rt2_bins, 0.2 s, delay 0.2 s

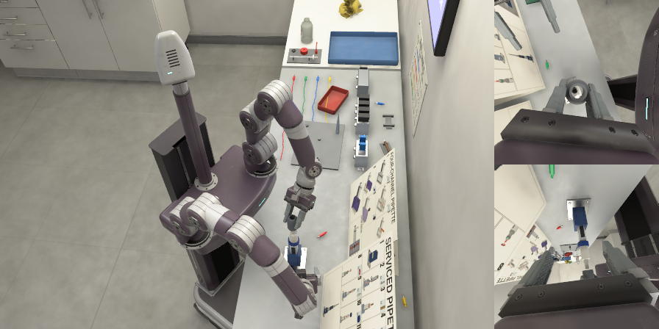R 418 -56 226, -48 58 -66, -77 -64 -1, 94. L 299 62 288, 2 -52 -85, -100 -3 0, 38. Base. Camera 866 -647 1707, -47 44 -76, 76 64 -10

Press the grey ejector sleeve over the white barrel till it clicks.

0 128 128 128 128 128 128 0 128 128 124 128 128 128 177 128 128 128
